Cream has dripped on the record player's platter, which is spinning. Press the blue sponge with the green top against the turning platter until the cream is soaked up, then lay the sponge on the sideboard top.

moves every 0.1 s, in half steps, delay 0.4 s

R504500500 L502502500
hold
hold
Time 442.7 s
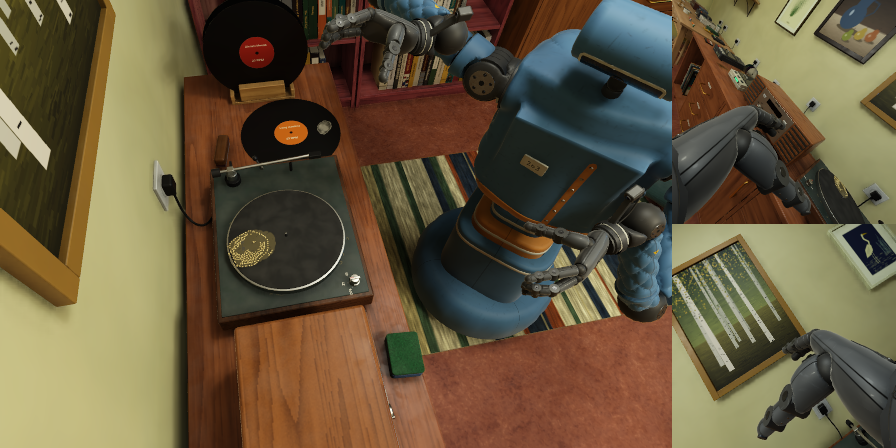C557 R515611407445511417421461547096t517487622i529606624m506607625r482607621e538636506 L598667342405522523523497597096t517513622i529394624m506393625r482393621e687724343

hold
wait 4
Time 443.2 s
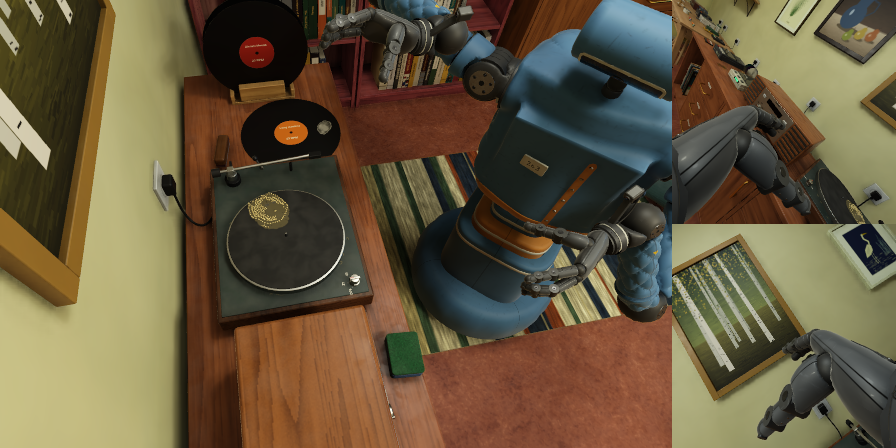C557 R515610407445511417421462547096t517487622i529606624m506607625r482607621e538636506 L598667342405522523523497597096t517513622i529394624m506393625r482393621e687724343

hold
hold
hold
hold
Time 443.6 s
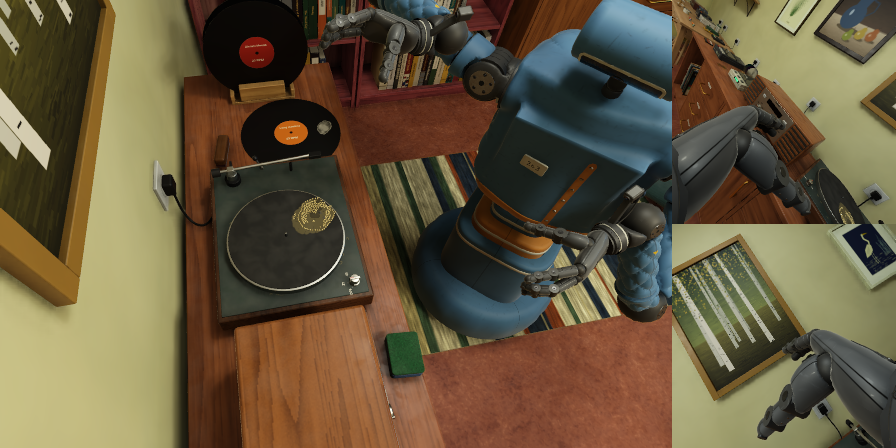C557 R515610407445511417421462547096t517487622i529606624m506607625r482607621e538636506 L598667342405522523523497597096t517513622i529394624m506393625r482393621e687724343

hold
hold
hold
hold
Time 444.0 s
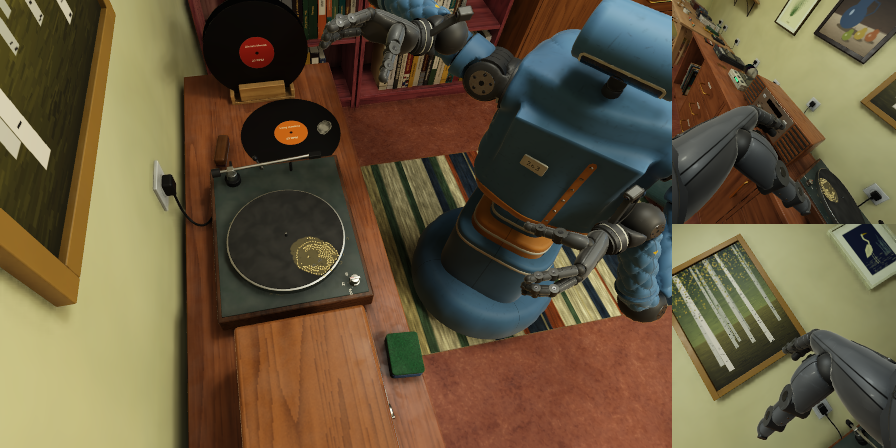C557 R515610407445511417421462547096t517487622i529606624m506607625r482607621e538636506 L598667342405522523523497597096t517513622i529394624m506393625r482393621e687724343

hold
hold
hold
hold
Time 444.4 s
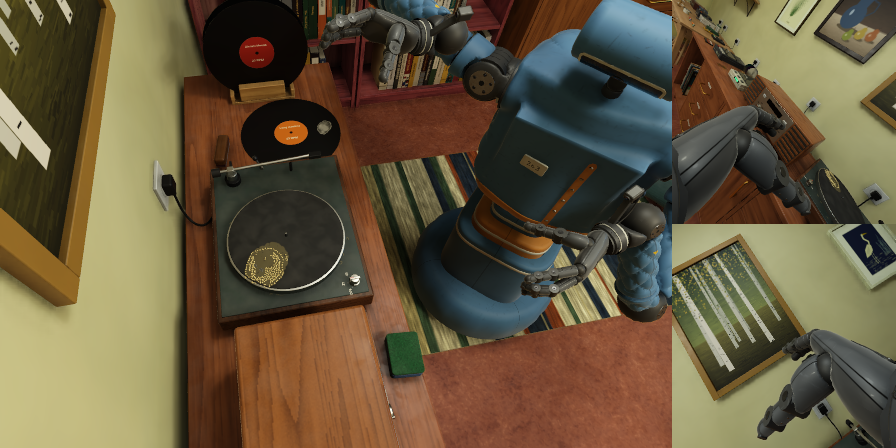C557 R515610407445511417421462547096t517487622i529606624m506607625r482607621e538636506 L598667342405522523523497597096t517513622i529394624m506393625r482393621e687724343

hold
hold
hold
hold
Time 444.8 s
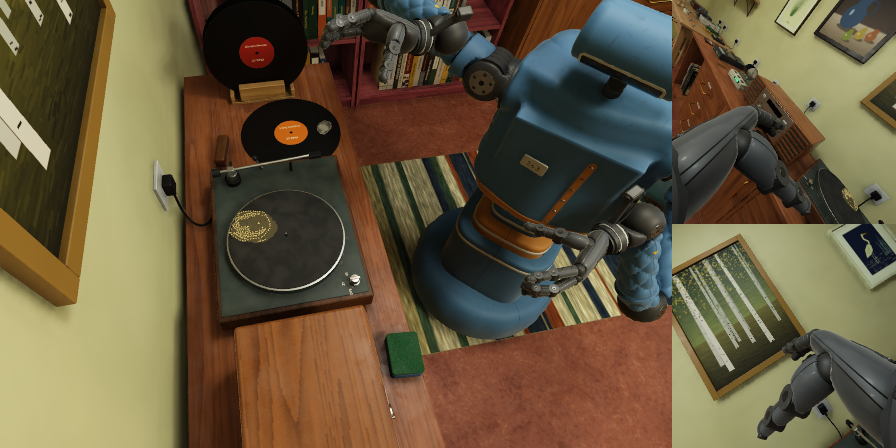C557 R515610407445511417421462547096t517487622i529606624m506607625r482607621e538636506 L598667342405522523523497597096t517513622i529394624m506393625r482393621e687724343

hold
hold
hold
hold
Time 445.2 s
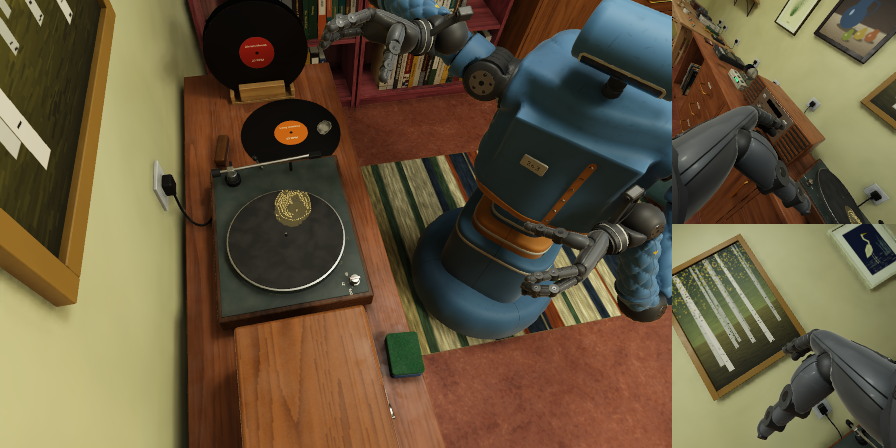C557 R515610407445511417421462547096t517487622i529606624m506607625r482607621e538636506 L598667342405522523523497597096t517513622i529394624m506393625r482393621e687724343

hold
hold
hold
hold
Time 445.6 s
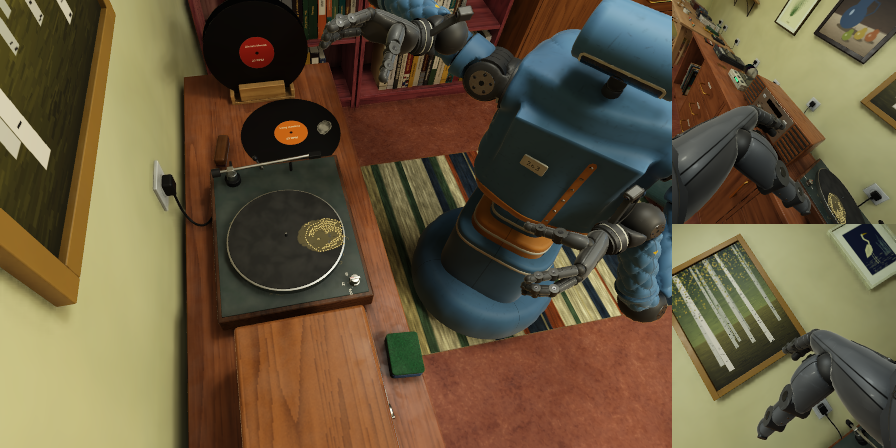C557 R515610407445511417421462547096t517487622i529606624m506607625r482607621e538636506 L598667342405522523523497597096t517513622i529394624m506393625r482393621e687724343

hold
hold
hold
hold
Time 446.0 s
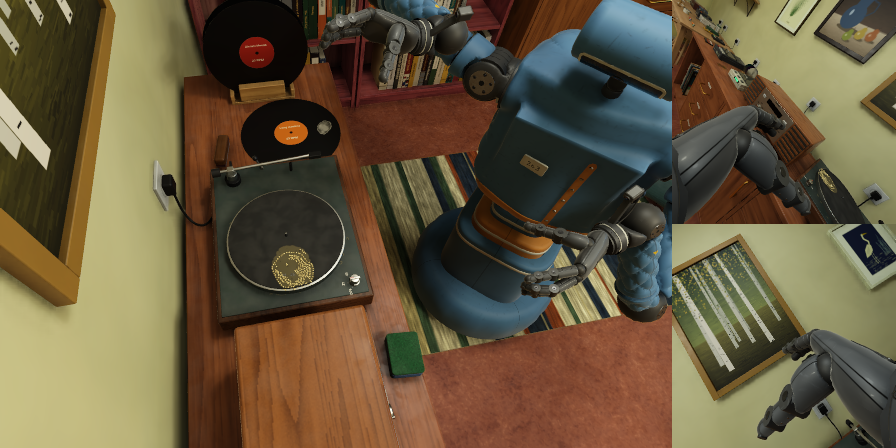C557 R515610407445511417421462547096t517487622i529606624m506607625r482607621e538636506 L598667342405522523523497597096t517513622i529394624m506393625r482393621e687724343

hold
hold
hold
hold
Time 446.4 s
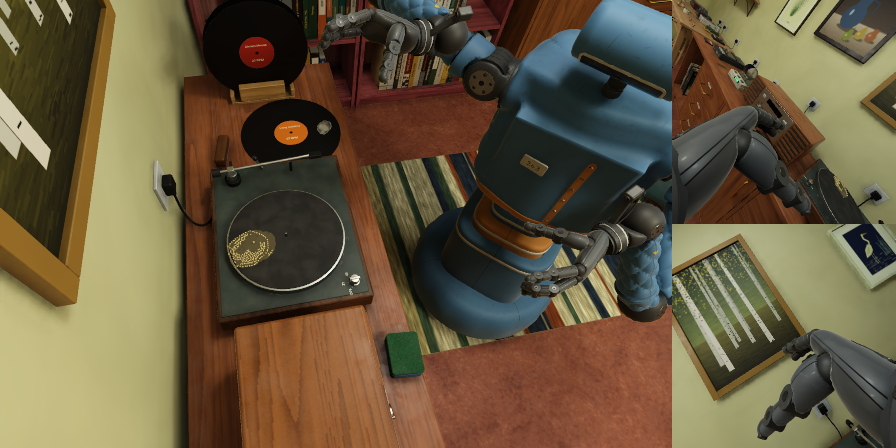C557 R515610407445511417421462547096t517487622i529606624m506607625r482607621e538636506 L598667342405522523523497597096t517513622i529394624m506393625r482393621e687724343

hold
hold
hold
hold
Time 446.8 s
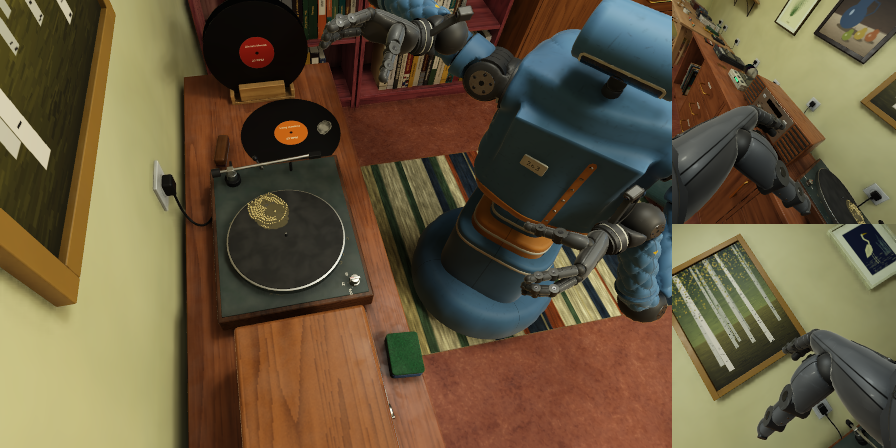C557 R515611407445511417421462547096t517487622i529606624m506607625r482607621e538636506 L598667342405522523523497597096t517513622i529394624m506393625r482393621e687724343

hold
hold
hold
hold
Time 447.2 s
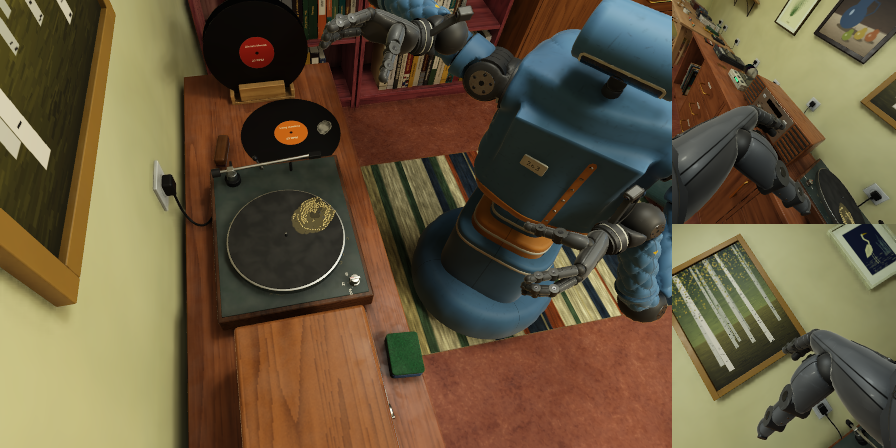C557 R515610407445511417421462547096t517487622i529606624m506607625r482607621e538636506 L598667342405522523523497597096t517513622i529394624m506393625r482393621e687724343

hold
hold
hold
hold
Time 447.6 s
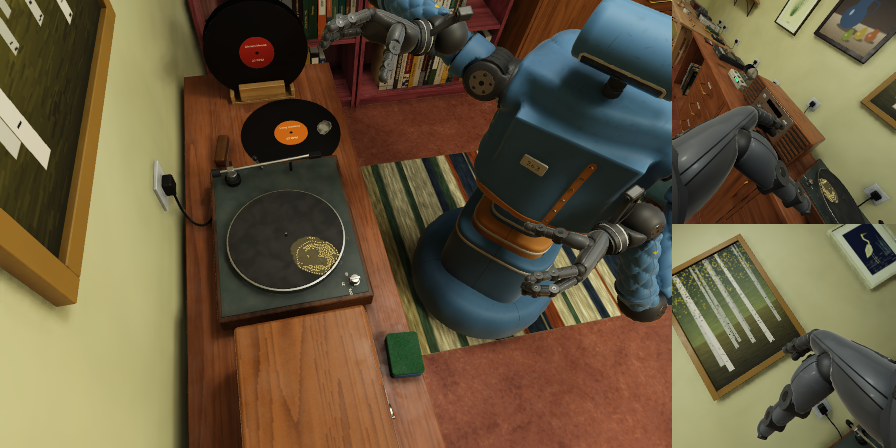C557 R515610407445511417421462547096t517487622i529606624m506607625r482607621e538636506 L598667342405522523523497597096t517513622i529394624m506393625r482393621e687724343

hold
hold
hold
hold
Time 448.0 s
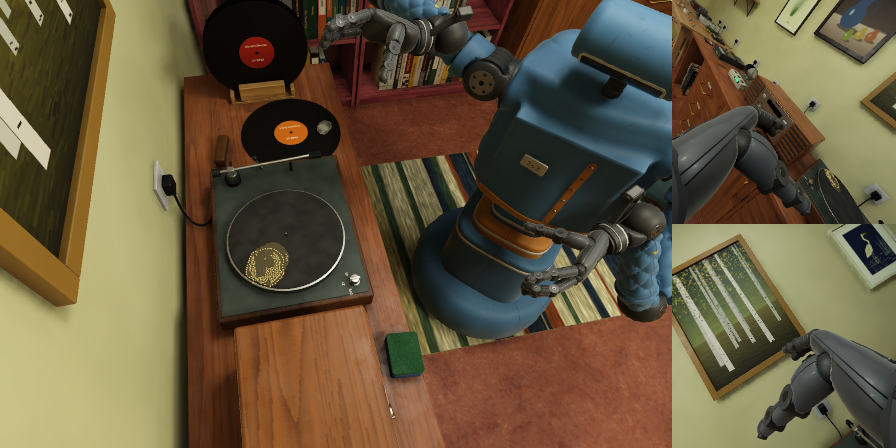C557 R515610407445511417421462547096t517487622i529606624m506607625r482607621e538636506 L598667342405522523523497597096t517513622i529394624m506393625r482393621e687724343

hold
hold
hold
hold
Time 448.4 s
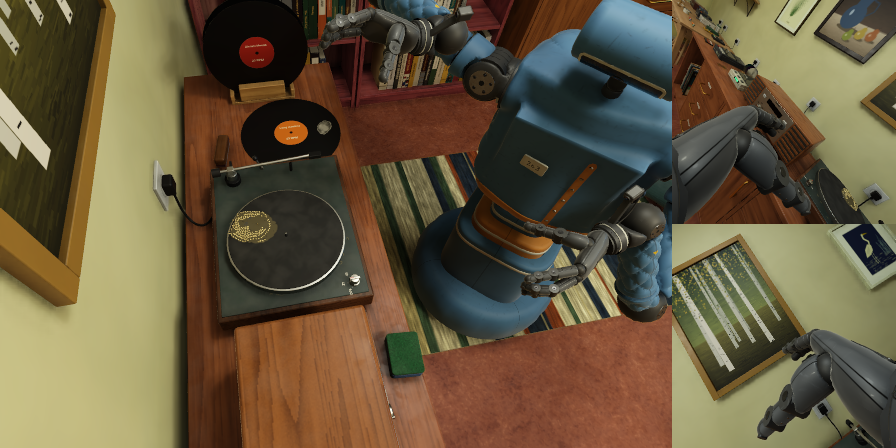C557 R515610407445511417421462547096t517487622i529606624m506607625r482607621e538636506 L598667342405522523523497597096t517513622i529394624m506393625r482393621e687724343

hold
hold
hold
hold
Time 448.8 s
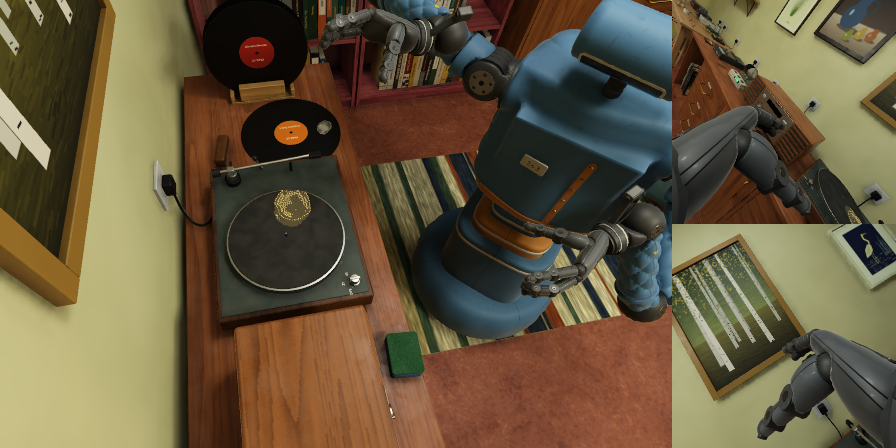C557 R515610407445511417421462547096t517487622i529606624m506607625r482607621e538636506 L598667342405522523523497597096t517513622i529394624m506393625r482393621e687724343

hold
hold
hold
hold
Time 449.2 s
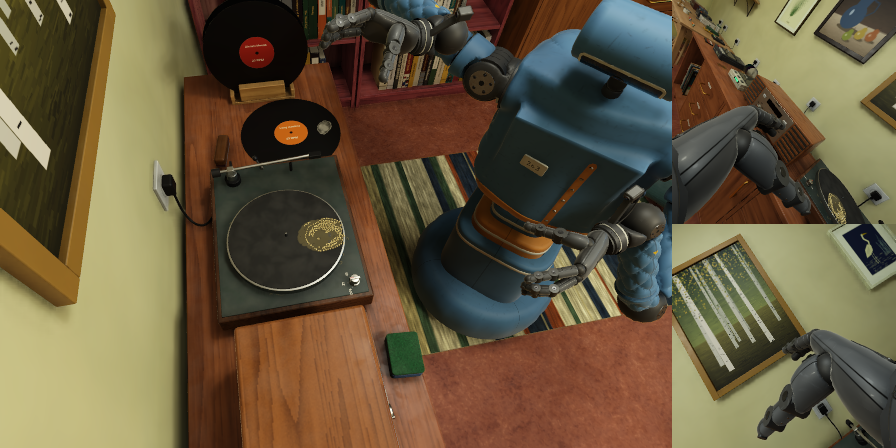C557 R515610407445511417421462547096t517487622i529606624m506607625r482607621e538636506 L598667342405522523523497597096t517513622i529394624m506393625r482393621e687724343

hold
hold
hold
hold
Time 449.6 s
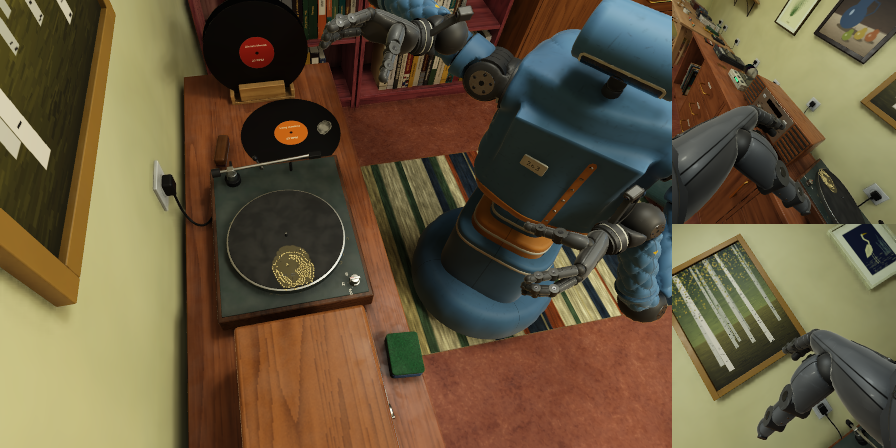C557 R515610407445511417421462547096t517487622i529606624m506607625r482607621e538636506 L598667342405522523523497597096t517513622i529394624m506393625r482393621e687724343

hold
hold
hold
hold
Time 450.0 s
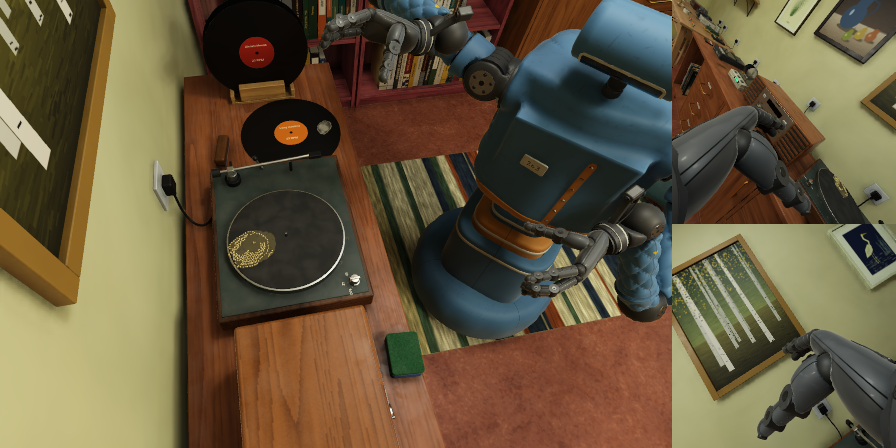C557 R515610407445511417421462547096t517487622i529606624m506607625r482607621e538636506 L598667342405522523523497597096t517513622i529394624m506393625r482393621e687724343

hold
hold
hold
hold
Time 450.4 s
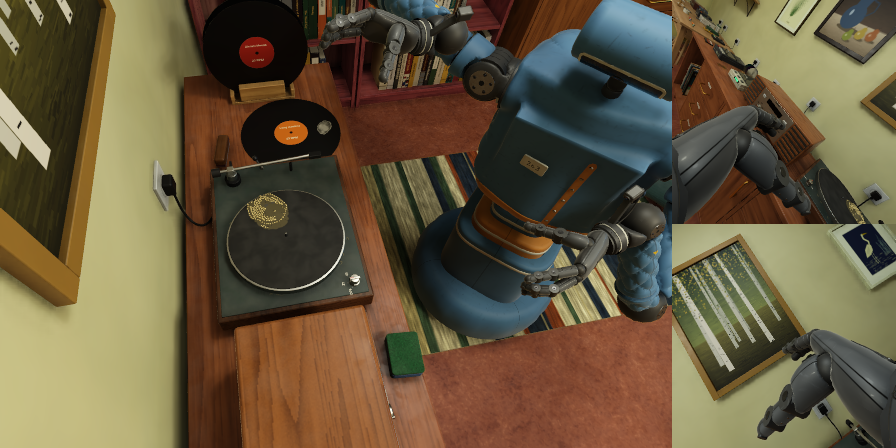C557 R515610407445511417421462547096t517487622i529606624m506607625r482607621e538636506 L598667342405522523523497597096t517513622i529394624m506393625r482393621e687724343

hold
hold
hold
hold
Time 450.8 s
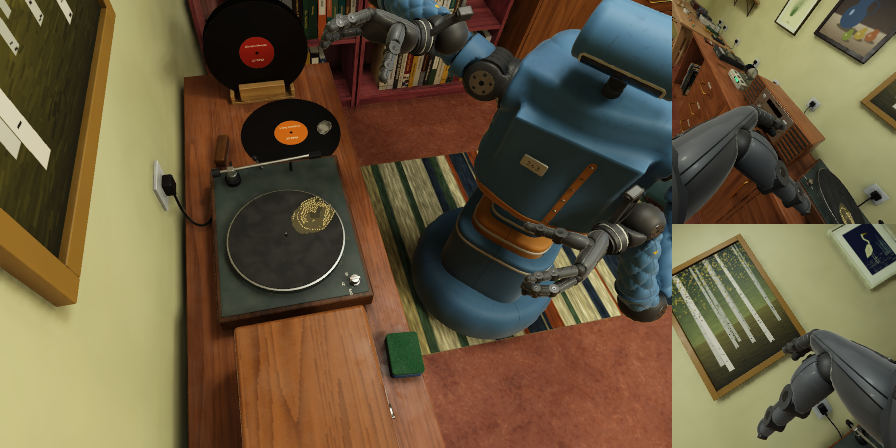C557 R515610407445511417421462547096t517487622i529606624m506607625r482607621e538636506 L598667342405522523523497597096t517513622i529394624m506393625r482393621e687724343

hold
hold
hold
hold
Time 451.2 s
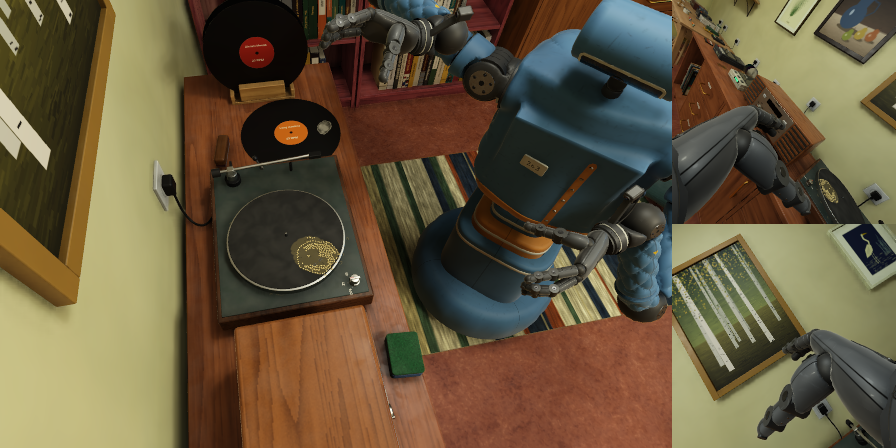C557 R515610407445511417421462547096t517487622i529606624m506607625r482607621e538636506 L598667342405522523523497597096t517513622i529394624m506393625r482393621e687724343

hold
hold
hold
hold
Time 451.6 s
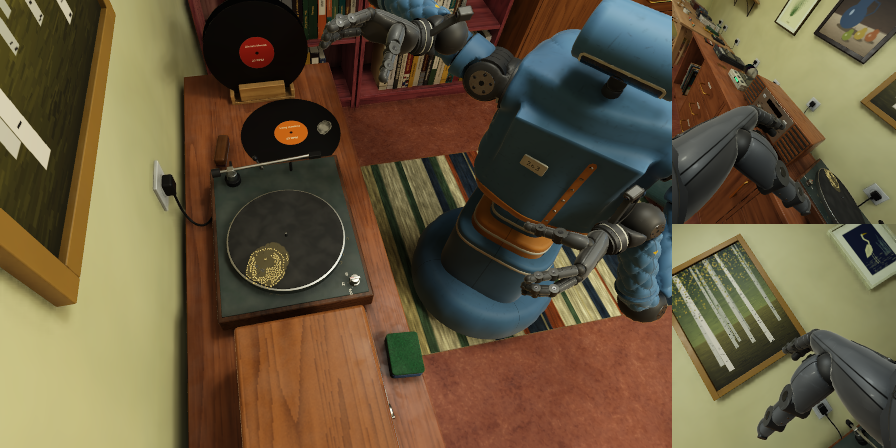C557 R515610407445511417421462547096t517487622i529606624m506607625r482607621e538636506 L598667342405522523523497597096t517513622i529394624m506393625r482393621e687724343

hold
hold
hold
hold
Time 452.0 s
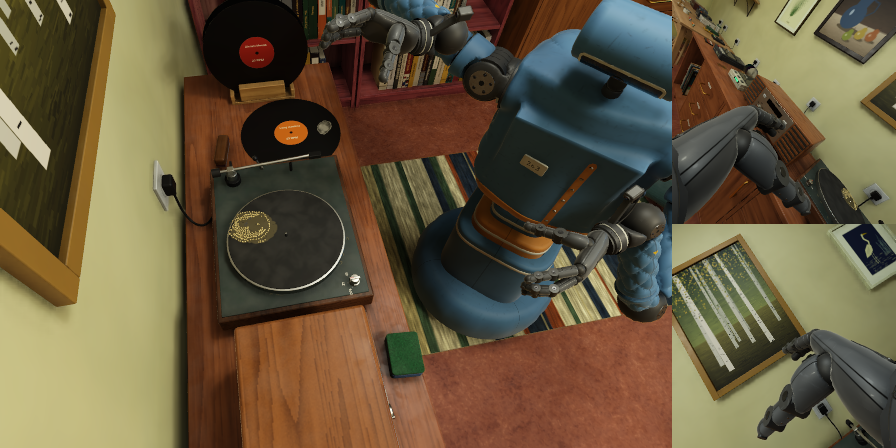C557 R515610407445511417421462547096t517487622i529606624m506607625r482607621e538636506 L598667342405522523523497597096t517513622i529394624m506393625r482393621e687724343

hold
hold
hold
hold
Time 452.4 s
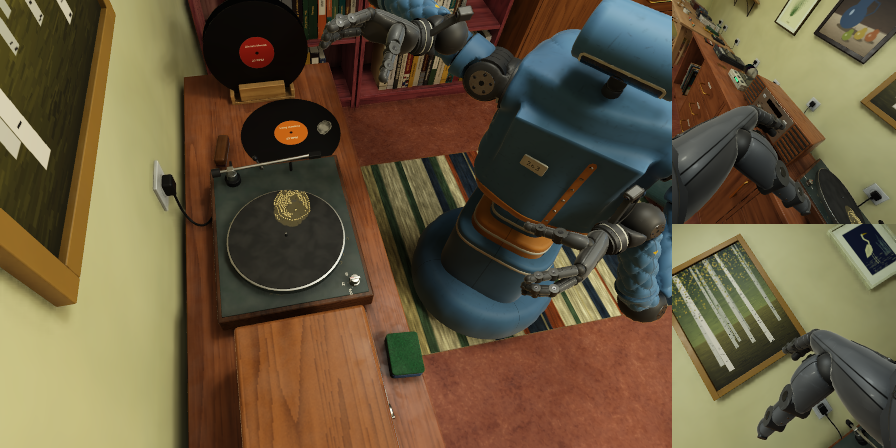C557 R515610407445511417421462547096t517487622i529606624m506607625r482607621e538636506 L598667342405522523523497597096t517513622i529394624m506393625r482393621e687724343

hold
R502502502
R500504502
R496508504500500498500
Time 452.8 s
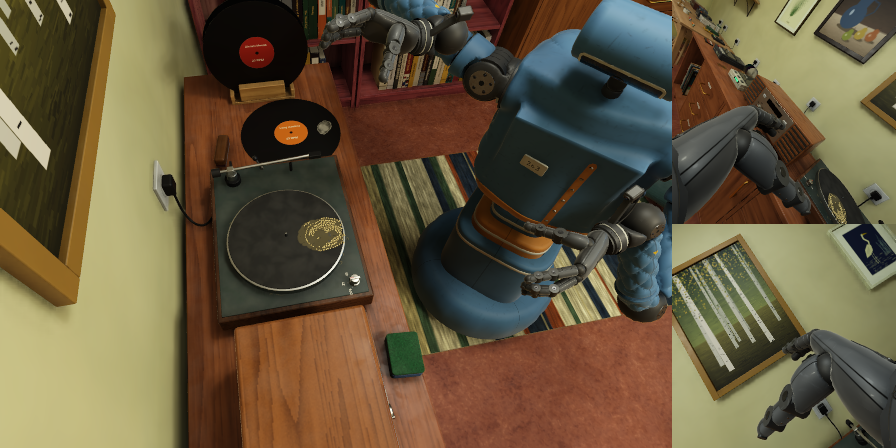C557 R515610407445511417421462547096t517487622i529606624m506607625r482607621e538636506 L598667342405522523523497597096t517513622i529394624m506393625r482393621e687724343

R489514507502502496500
R483520508504502496500e499512506
R477528508505502494500e499514508
R473536509505502490500e497522508
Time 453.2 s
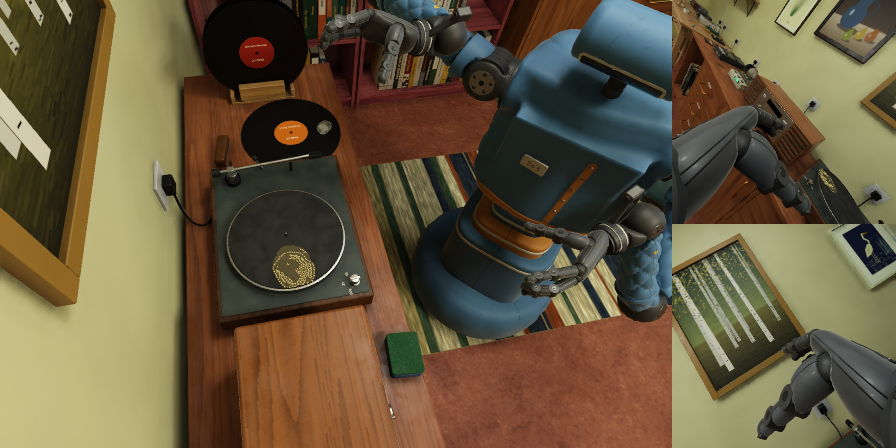C557 R515611407445511417421462547096t517487622i529606624m506607625r482607621e537636506 L598667342405522523523497597096t517513622i529394624m506393625r482393621e687724343

R469546507507500489500e495530506
R470554501509498489500e493536505
R472560497511496487500e492540501
R475566489511494487500e490540495
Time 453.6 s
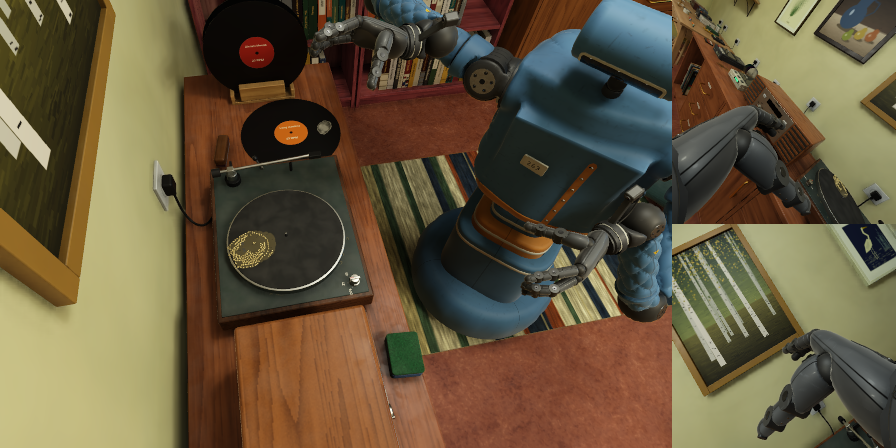C557 R510616409445516418420464547096t517487622i529606624m506607625r482607621e537641507 L598667342405522523523497597096t517513622i529394624m506393625r482393621e687724343

R480570482511492487500e487544491
R487574472511488487500e484544484
R496576463513486487500e484548478 Le494500495
R507576456513482489500
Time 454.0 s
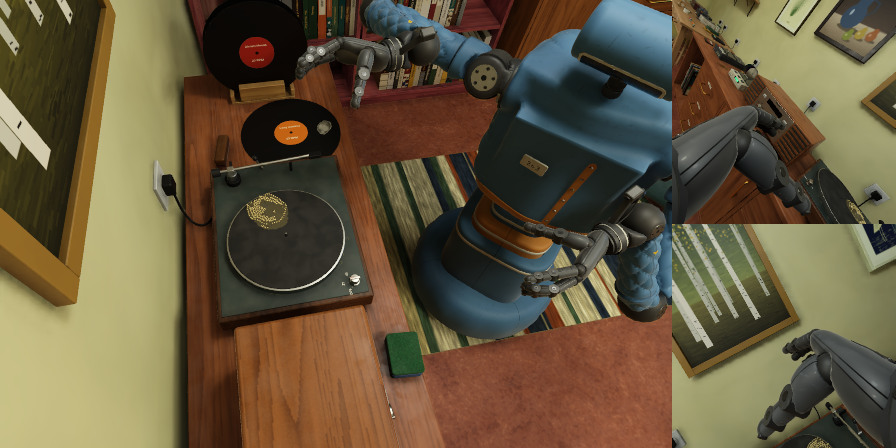C557 R503629408449527419415468543096t517487622i529606623m506607625r482607621e535651508 L598667342405522523523497597096t517513622i529394624m506393625r482393621e687724343

R518570446513478491500e480554462 L504498502
R525572438515476492500e479556451
R533562433515476496500e479544449
R541554434512476497500e481536450
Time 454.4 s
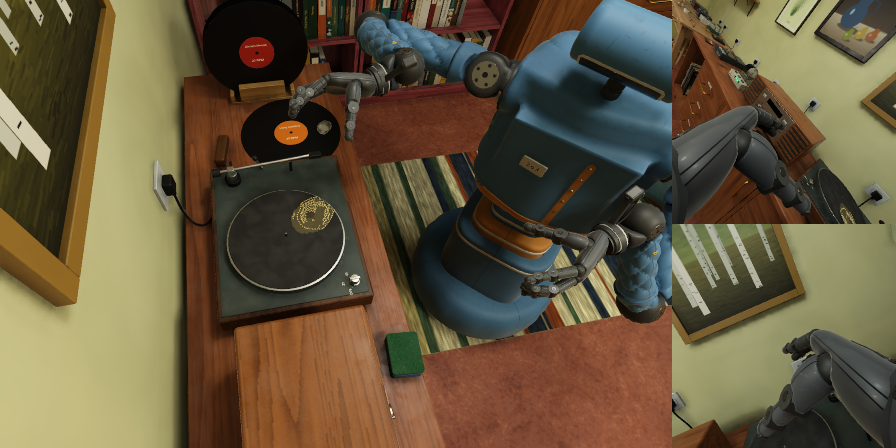C557 R500646400460539417409473531096t517487622i529606623m506607625r482607621e532661505 L598667341405522523523497597096t517513622i529394624m506393625r482393621e687725342

R545548435512474499500e483532450
R549544441512474501500e487524452
R550538445512476503500e489518455
R548530451510480503500e489512457
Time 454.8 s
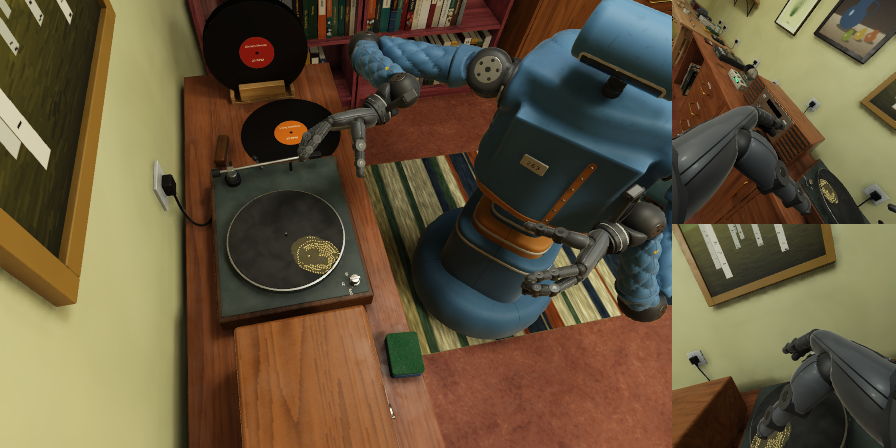C557 R507661386477550416404475511096t517487622i529606623m506607625r482607621e528670496 L598667342405522523523497597096t517513622i529394624m506393625r482393621e687724343

R543524458508482503500e490508463
R536520468508484505500e493506469
R529514477506488505500e497504474
R520510486502492502500e498502482
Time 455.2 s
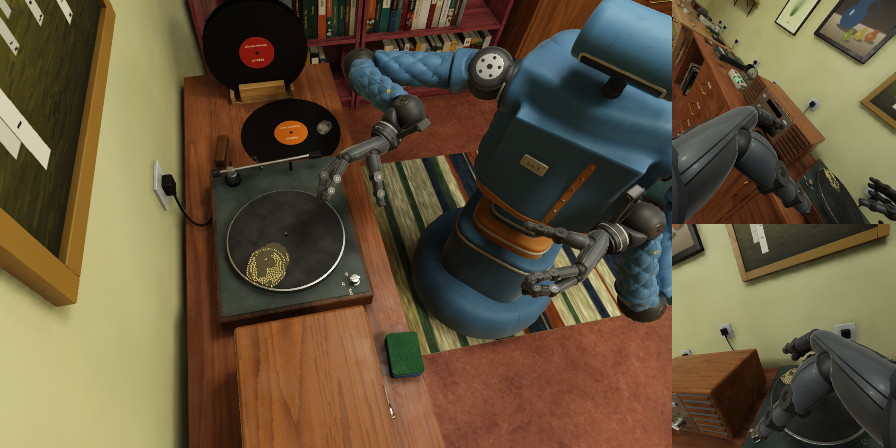C557 R518670372492557419404474491096t517487622i529606623m506607625r482607621e525676486 L598667342405522523523497597096t517513622i529394624m506393625r482393621e687724343

R513506493e497502492
hold
R502500500
hold
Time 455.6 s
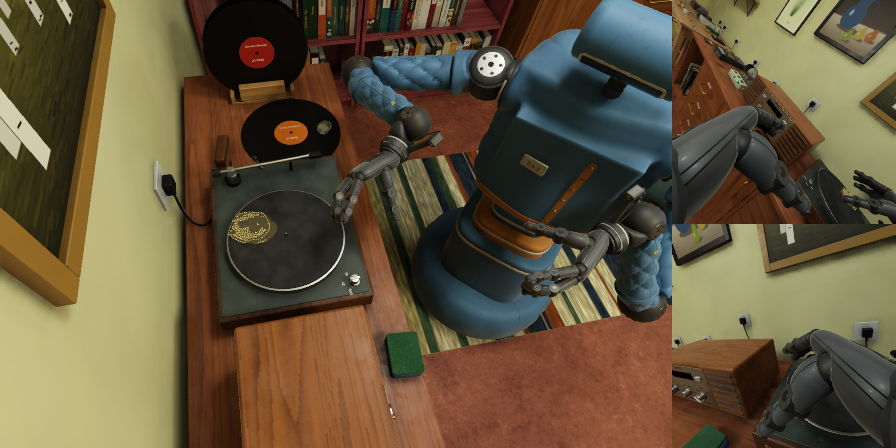C557 R525674366499561421406472479096t517487622i529606623m506607625r482607621e524677480 L598667342405522523523497597096t517513622i529394624m506393625r482393621e687724343

hold
hold
hold
R506500503
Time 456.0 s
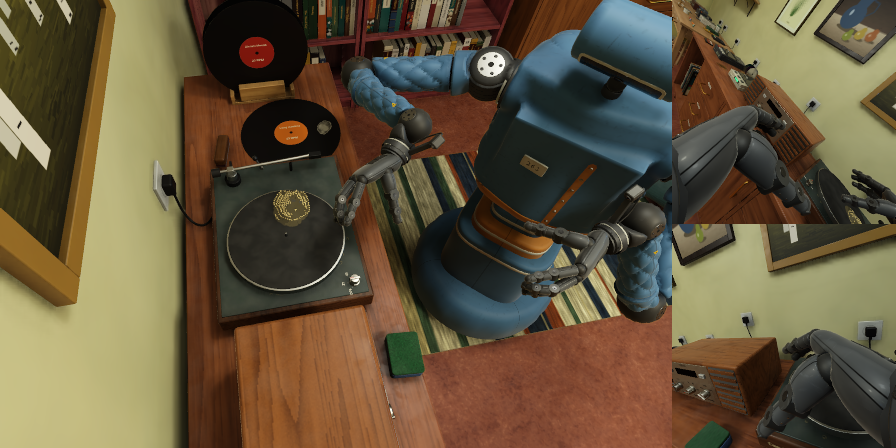C557 R526675365500561421406472479096t517487622i529606623m506607625r482607621e523677479 L598667342405522523523497597096t517513622i529394624m506393625r482393621e687724342

hold
hold
hold
hold
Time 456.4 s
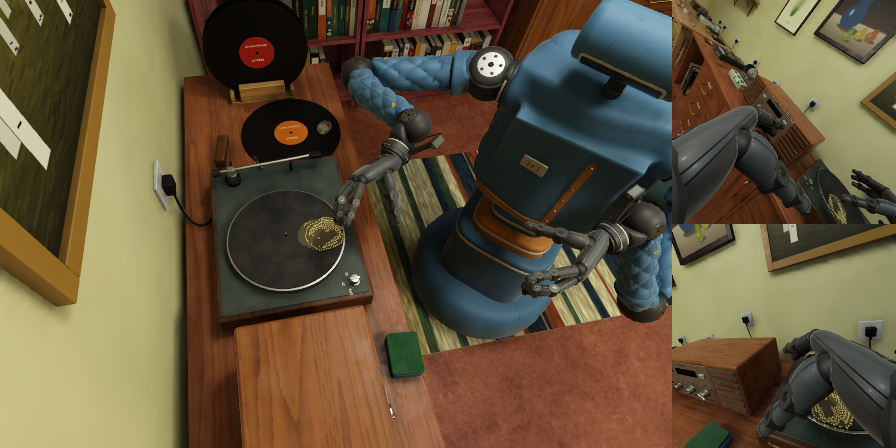C557 R526675365500561421406472479096t517487622i529606623m506607625r482607621e524677479 L598667342405522523523497597096t517513622i529394624m506393625r482393621e687724342

hold
hold
hold
R527500477506502501500r500496500
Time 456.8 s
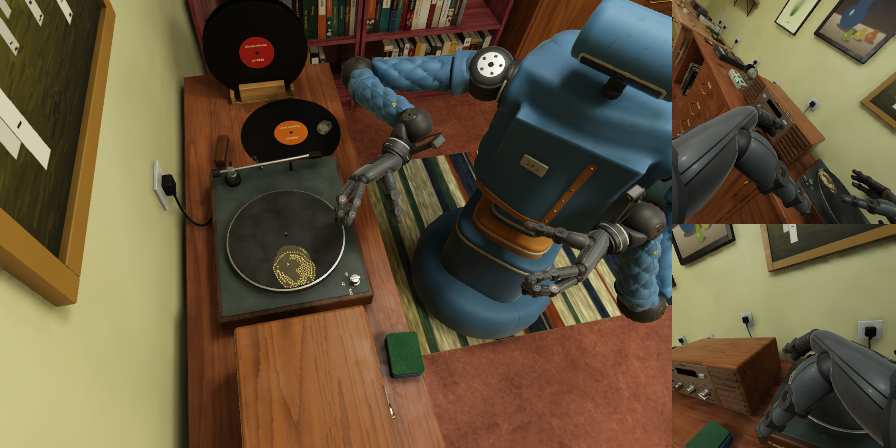C557 R526675365500561421406472479096t517487622i529606623m506607625r482607621e523677479 L598667342405522523523497597096t517513622i529394624m506393625r482393621e687724342

R550500451512504499500t500509502i500495501m500497500
R564502431516506498500t500502501i500498501m500498500r500499500
R569504421518508498500t500509502i500494502m500495500r500499500e515504343 L504502500
R568512413522510498500t500498500i500500501m500498500e527492342
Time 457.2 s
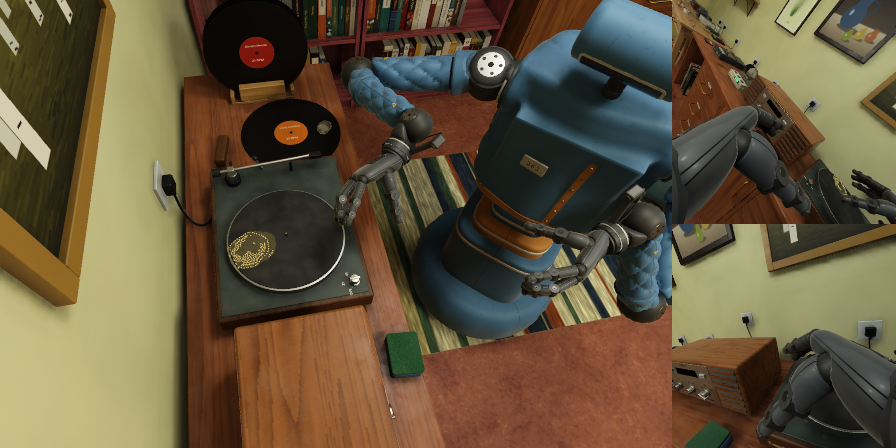C557 R526675365499562421406472479096t517487622i529606623m506607625r482607621e523677479 L598667342405522523523497597096t517513622i529394624m506393625r482393621e687724342

R560522410526512497500r500499500e542488352
R546538410528512497500e550488371
R532548413526512497500
R517562419526512497500
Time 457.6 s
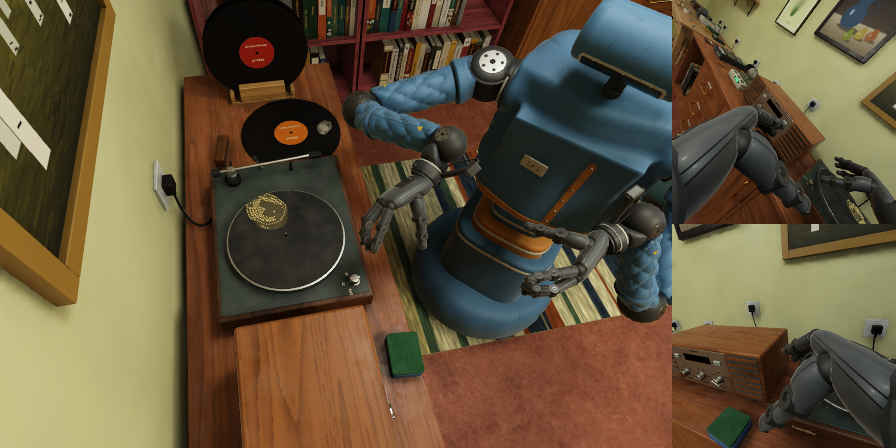C557 R540676349497571430405476480092t517494624i529601625m506603625r482603621e524681451 L598667342405522523523497597096t517513622i529394624m506393625r482393621e687724343

R506570428525512497500 L500500502
R498574443520510498500
R494572459514506500500
R491560473508504499500e522510480
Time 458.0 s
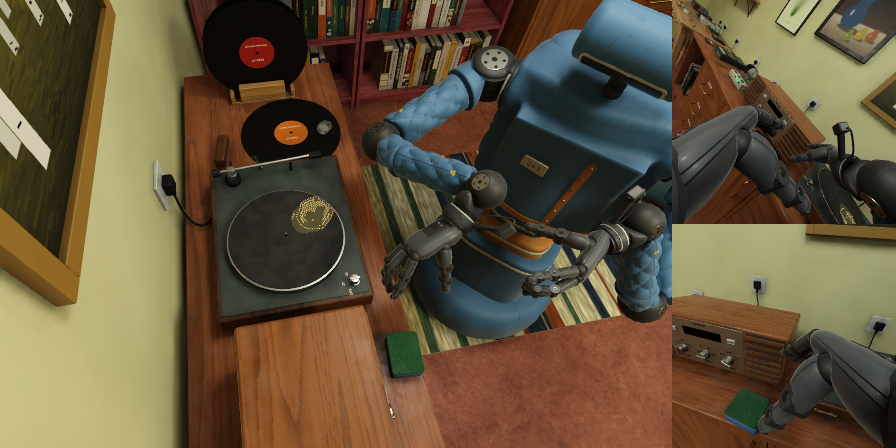C557 R549685329493585448403483485095t517491623i529601625m506603625r482603621e535679422 L598667341405522523523497597096t517513622i529394624m506393625r482393621e687724343

R492548483504502498500e513506489
R495526493
R498510500 L502502502
hold
